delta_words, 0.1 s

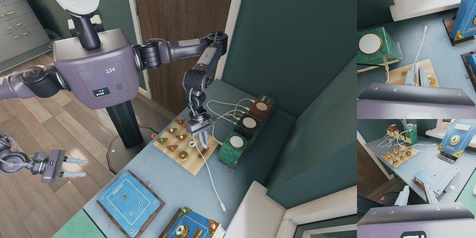R -375 668 254, 81 58 13, 15 0 -99, 40. L 113 668 371, 23 89 -41, -87 0 -50, 11. Base. Camera 835, 0 80 60, 100 0 0

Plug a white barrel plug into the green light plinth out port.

R right 0 L right 27 down 34 away 26 ccw 9 close 11
